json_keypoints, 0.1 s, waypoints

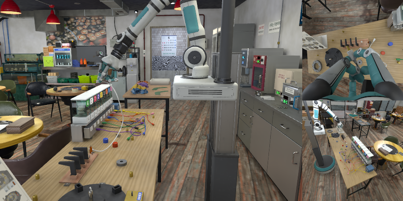R 555 42 1265, 50 25 -83, -72 -40 -56, 39, tips 0 28 100, 14 -1 145, 16 22 108, -16 22 109, -13 -2 144. Base. Camera 141 1248 1418, 11 -97 -21, -99 -12 -1
{"arm": {"points": [495.1, 11.4, 1364.6, 576.5, 53.7, 1281.9, 533.8, 30.0, 1248.8], "thumb": [0.0, 28.1, 100.0], "index": [13.9, -1.1, 144.6], "middle": [16.0, 22.1, 108.2], "ring": [-15.9, 22.1, 108.6], "little": [-12.8, -2.0, 143.6]}, "base": [0.0, 0.0, 0.000]}

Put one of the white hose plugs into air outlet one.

{"arm": {"points": [485.6, 18.0, 1314.0, 566.2, 61.0, 1230.9, 523.7, 37.3, 1198.1], "thumb": [0.0, 28.0, 99.7], "index": [-0.2, -0.4, 136.6], "middle": [16.1, 22.1, 108.5], "ring": [-16.1, 22.2, 108.8], "little": [1.1, 0.1, 135.6]}, "base": [0.2, 0.3, 0.000]}
